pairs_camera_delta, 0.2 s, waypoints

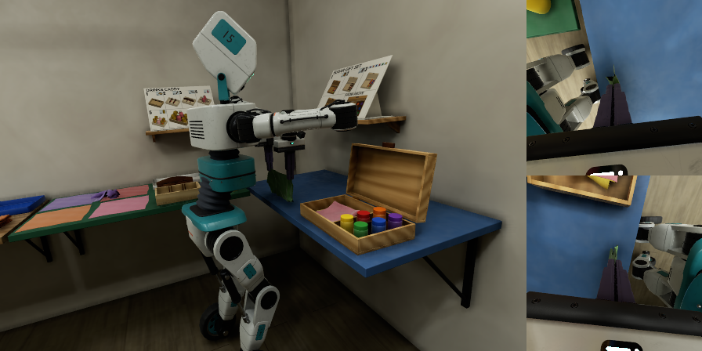R 119 5 1201, 5 96 28, -92 15 -35, 2. L 35 -38 1402, 9 98 18, 92 -15 36, 2. Base. Camera 1234, -8 -97 -23

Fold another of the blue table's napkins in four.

R: position x=+6 y=+8 z=+4 rotation rx=-0.1 ry=-0.8 rz=-0.1 grip=-2 | L: position x=+6 y=+8 z=+4 rotation rx=+0.3 ry=-0.5 rz=-0.3 grip=-1 | base forward=+0 left=+0 turn_left=-0.1
